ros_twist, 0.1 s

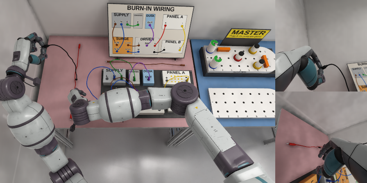R 685 275 138, 26 -42 -87, 85 52 0, 33, tips 22 31 153, 34 84 155, 9 85 154. L 844 384 432, 57 -50 -65, -78 -6 -63, 0, tips 25 -45 133, 27 -69 135, 9 -56 79. Base. Camera 216 198 1201, 38 -18 -91, -28 -96 7

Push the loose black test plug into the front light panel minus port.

right_twist: {linear: {x: 0.000, y: 0.000, z: 0.000}, angular: {x: 0.00, y: 0.00, z: 0.00}}
right_gripper: {position: 0.033}
right_thumb: {thumb_x: 0.000, thumb_y: 0.000, thumb_z: 0.000}
right_index: {index_x: 0.000, index_y: 0.000, index_z: 0.000}
right_middle: {middle_x: 0.000, middle_y: 0.000, middle_z: 0.000}
left_twist: {linear: {x: 0.029, y: -0.083, z: 0.017}, angular: {x: -0.04, y: 0.00, z: -0.13}}
left_gripper: {position: 0.000}
left_thumb: {thumb_x: 0.000, thumb_y: 0.000, thumb_z: 0.000}
left_index: {index_x: 0.000, index_y: 0.000, index_z: 0.000}
left_middle: {middle_x: 0.000, middle_y: 0.000, middle_z: 0.000}
cmd_vel: {linear: {x: 0.000, y: 0.000}, angular: {z: 0.00}}
